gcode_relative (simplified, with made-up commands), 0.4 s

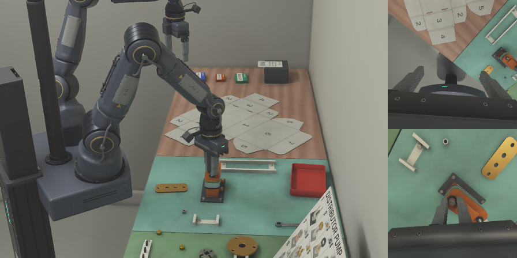R 363 -335 968, 0 0 -100, -18 98 0, 18. L 445 31 1232, 0 0 -100, 0 -100 0, 110. Base. Camera -436 -1711 1911, 42 79 -45, 87 -49 -3

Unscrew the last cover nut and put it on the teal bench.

T1 G91 G1 X-0.1 Y0.0 Z0.3 A0.0 B0.0 C0.3 S1.4
